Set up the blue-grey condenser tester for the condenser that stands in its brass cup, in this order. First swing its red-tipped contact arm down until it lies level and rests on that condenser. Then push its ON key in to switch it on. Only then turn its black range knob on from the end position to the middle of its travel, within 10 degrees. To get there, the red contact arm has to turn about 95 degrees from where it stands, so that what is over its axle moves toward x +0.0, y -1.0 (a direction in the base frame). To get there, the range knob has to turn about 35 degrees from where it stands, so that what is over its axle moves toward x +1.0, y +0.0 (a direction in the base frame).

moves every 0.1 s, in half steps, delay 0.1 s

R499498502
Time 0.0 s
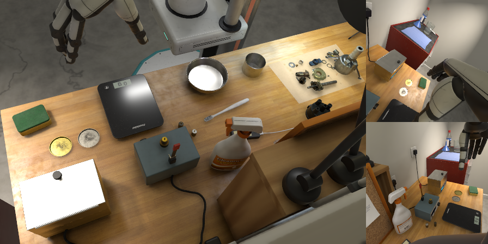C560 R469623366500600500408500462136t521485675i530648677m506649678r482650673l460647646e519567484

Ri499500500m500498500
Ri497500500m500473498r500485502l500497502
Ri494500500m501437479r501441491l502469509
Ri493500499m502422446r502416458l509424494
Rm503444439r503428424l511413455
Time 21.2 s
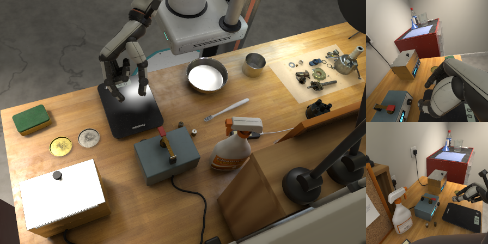C560 R479674370530566432406512469022t521536677i522597679m509562605r486557594l469556584e522566500

hold
hold
hold
hold
hold
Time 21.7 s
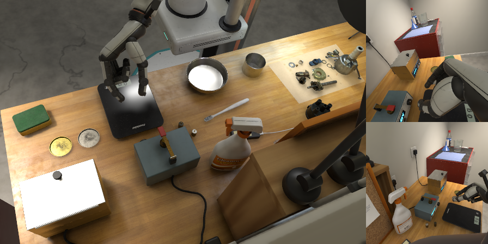C560 R479674370530566432406512469022t521536677i522597679m509562605r486557594l469556584e522566500

done
